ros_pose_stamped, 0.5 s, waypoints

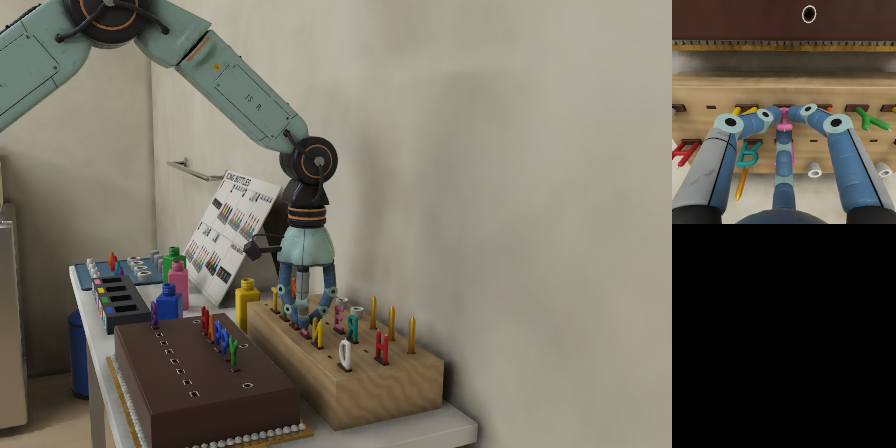R 553 -14 109, -1 1 -100, 49 87 0, 9, tips 0 -12 146, 11 7 147, -11 6 147. Base. Camera 175 -924 433, 42 89 -17, 91 -42 2
pose: {position: {x: 0.5534, y: -0.0140, z: 0.1089}, orientation: {x: -0.253, y: -0.967, z: -0.002, w: 0.004}}
gripper: {position: 0.0094}
thumb: {thumb_x: 0.0000, thumb_y: -0.0119, thumb_z: 0.1465}
index: {index_x: 0.0114, index_y: 0.0067, index_z: 0.1469}
middle: {middle_x: -0.0112, middle_y: 0.0065, middle_z: 0.1471}
base: {forward: 0.0000, left: 0.0000, turn_left: 0.000}

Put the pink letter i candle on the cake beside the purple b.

pose: {position: {x: 0.5534, y: -0.0141, z: 0.1135}, orientation: {x: -0.253, y: -0.967, z: -0.001, w: 0.002}}
gripper: {position: 0.0000}
thumb: {thumb_x: 0.0000, thumb_y: -0.0074, thumb_z: 0.1447}
index: {index_x: 0.0052, index_y: 0.0030, index_z: 0.1436}
middle: {middle_x: -0.0041, middle_y: 0.0026, middle_z: 0.1438}
base: {forward: 0.0000, left: -0.0001, turn_left: 0.000}
